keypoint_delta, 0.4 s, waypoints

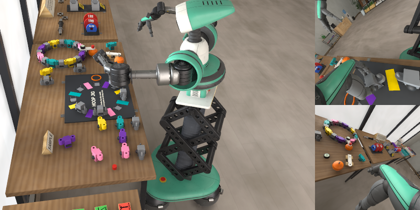R -8 961 2016, 0 100 -1, -78 1 63, 96, tips 15 -12 123, 21 106 124, 4 106 125, -13 107 122, -28 104 102. L -181 1112 1661, 0 100 -1, -54 -1 -84, 30, tips 15 -24 124, 24 -69 126, 7 -69 125, -10 -43 56, -22 -42 51. Base. Camera 1187, 5 62 79, 100 -8 0

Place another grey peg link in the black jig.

R500500500 L497513501510500512494499487t503476493i497513496m499511496r500501500l501500500 B500500500
